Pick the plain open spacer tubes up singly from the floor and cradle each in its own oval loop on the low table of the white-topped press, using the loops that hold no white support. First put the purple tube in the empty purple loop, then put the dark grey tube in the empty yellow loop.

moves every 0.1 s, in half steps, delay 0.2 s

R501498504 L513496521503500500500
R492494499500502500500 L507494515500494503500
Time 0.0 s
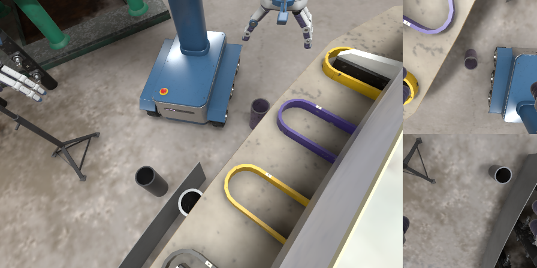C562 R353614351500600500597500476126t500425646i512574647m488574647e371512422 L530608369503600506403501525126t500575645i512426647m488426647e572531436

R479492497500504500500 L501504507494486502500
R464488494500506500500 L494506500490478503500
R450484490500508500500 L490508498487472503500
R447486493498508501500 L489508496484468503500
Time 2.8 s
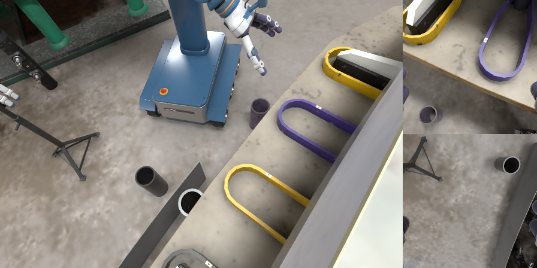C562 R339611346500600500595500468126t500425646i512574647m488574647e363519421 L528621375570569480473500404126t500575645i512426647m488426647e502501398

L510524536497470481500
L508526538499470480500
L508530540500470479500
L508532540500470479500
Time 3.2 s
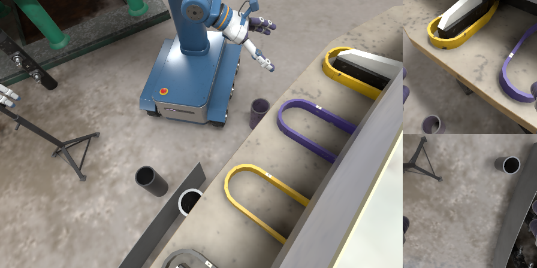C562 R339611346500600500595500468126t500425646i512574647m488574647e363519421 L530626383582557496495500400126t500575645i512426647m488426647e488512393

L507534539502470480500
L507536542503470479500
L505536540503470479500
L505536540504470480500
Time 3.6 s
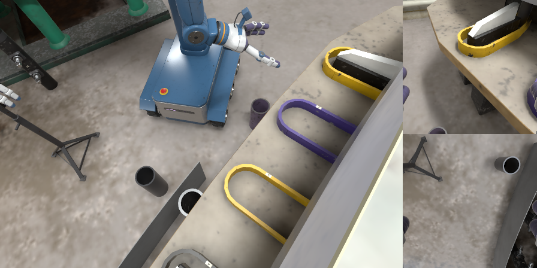C562 R339611346500600500595500468126t500425646i512574647m488574647e363519421 L531634391589543516518500402126t500575645i512426647m488426647e482527388

L505538540507470481500
L505540540507472481500
L505542543507472481500
L504542541510470481500
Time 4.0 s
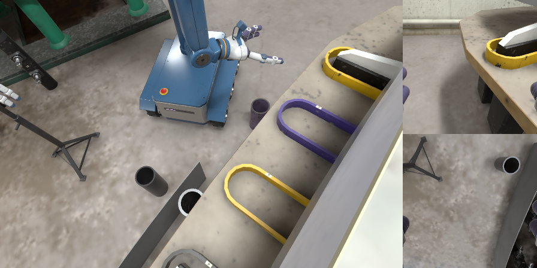C562 R339611346500600500595500468126t500425646i512574647m488574647e363519421 L532642400588528538539500408126t500575645i512426647m488426647e483544386

L504544541511470482500
L504544541510472484500
L505544543513470484500
L504540539512472487500
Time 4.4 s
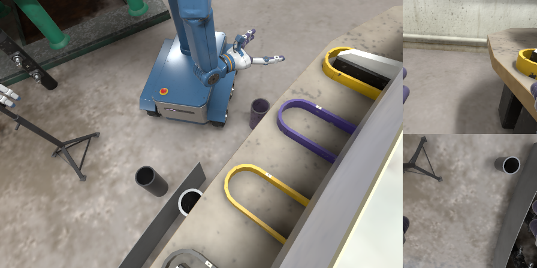C562 R339611346500600500595500468126t500425646i512574647m488574647e363519421 L532652409580512558559500419126t500575645i512426647m488426647e487563387

L505532533509478489500
L504518523506488492500
L503504510
hold
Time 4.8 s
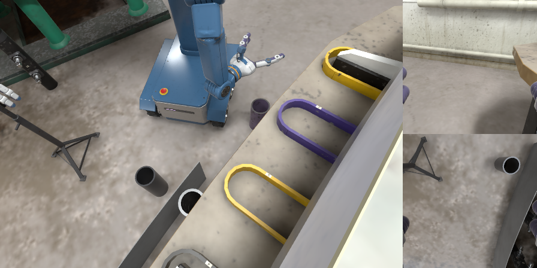C562 R339611346500600500595500468126t500425646i512574647m488574647e363519421 L533659416570500571571500430126t500575645i512426647m488426647e491578391

L500498503498500501500
hold
hold
hold
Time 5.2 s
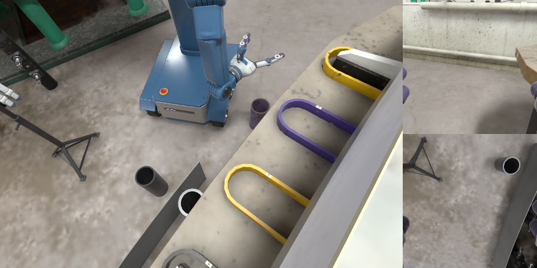C562 R339611346500600500595500468126t500425646i512574647m488574647e363519421 L533659416570501572572500430126t500575645i512426647m488426647e491578391

hold
R503498513 L503496503
hold
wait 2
R502502511
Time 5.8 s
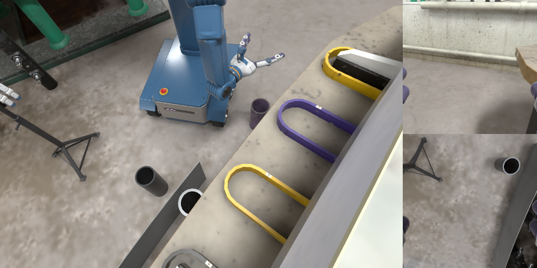C562 R339610346500600500595500468126t500425646i512574647m488574647e363519421 L533659416570501572572500430126t500575645i512426647m488426647e491578391

R502506511e499566480 L501504504e498526510
R503512510e500572482 L501512504e498534510
R502518509e500580482 L501516502e498540507
R502524509e500586482 L501522502e498544507
R502530509e500590482 L501528502e498552507
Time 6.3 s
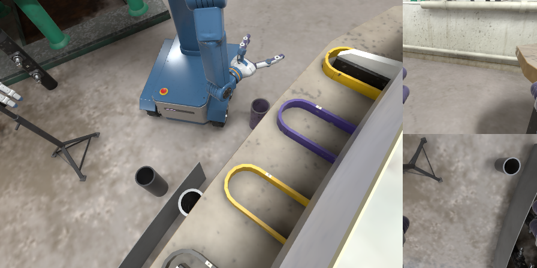C562 R339613346500600500595500468126t500425646i512574647m488574647e363521421 L533661416570501572572500430126t500575645i512426647m488426647e491581391

R502538509e500596482 L501536504e498560510
R502542509e499598480 L501542504e498564513
R501544507e500600482 L500544503e499568514
R501540507498500501500e500598482 L501540502e498564513
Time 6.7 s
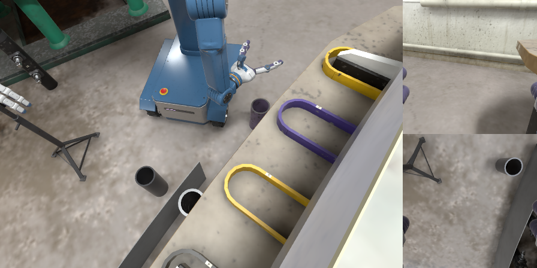C562 R339622347501600501595500468126t500425646i512574647m488574647e363530421 L533670416570501572572500430126t500575645i512426647m488426647e491589392

R502534509e500594484 L501534502e499558508
R502536509e500596484 L501538504e499560508
R501540507e499600483 L501540504e498562510
R501542507e499600483 L501540502e498562510
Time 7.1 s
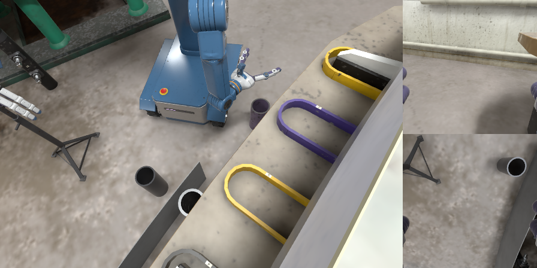C562 R339631347500600500595500468126t500425646i512574647m488574647e363538421 L533679416570501572572500430126t500575645i512426647m488426647e491598392

R502540509e499598483 L501540502e498562510
R502538509e499596483 L501538504e499560508
R502536509e499596483 L501536504e499558508
R501538507e499596483 L501538502e499560508
